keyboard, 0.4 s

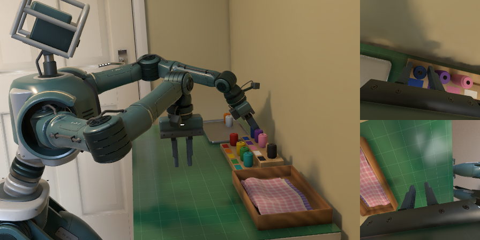R -19 450 1288, 0 100 0, -100 0 -9, 24. L 241 513 1765, 49 87 5, 12 0 -99, 39. Base. Camera 582, -1 25 97, 100 6 0

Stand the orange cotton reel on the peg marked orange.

L> r25
